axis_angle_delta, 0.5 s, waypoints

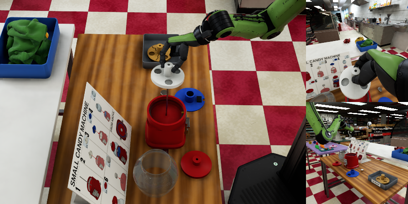R 512 -283 370, 50 28 -82, 49 -87 0, 21, tips 15 28 124, 23 65 125, 6 64 125, -10 43 56. Base. Camera 991 616 1406, -27 -58 -77, -91 41 1

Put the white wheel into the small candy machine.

position: 0.0 0.1 -0.4; rotation: -0.53 0.62 0.58 4.1; gripper: 0.6; thumb: 0.1 1.3 -0.4; index: 0.0 -0.5 -0.1; middle: 0.1 -0.6 -0.3; ring: 0.0 -0.1 0.1
base: 0.0 0.0 0.0
